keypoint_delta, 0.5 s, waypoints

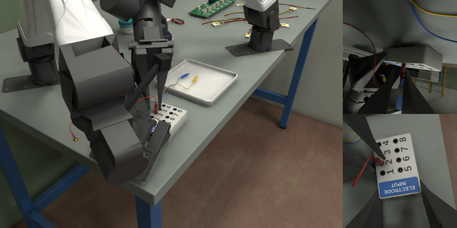R -31 375 452, 28 84 47, 87 -1 -49, 60. L -30 350 504, 14 56 -82, 98 2 18, 18. Camera 1245, 1 60 80, 100 -1 0

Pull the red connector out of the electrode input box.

R500500500509500495491500505 L502503498485498497520499503
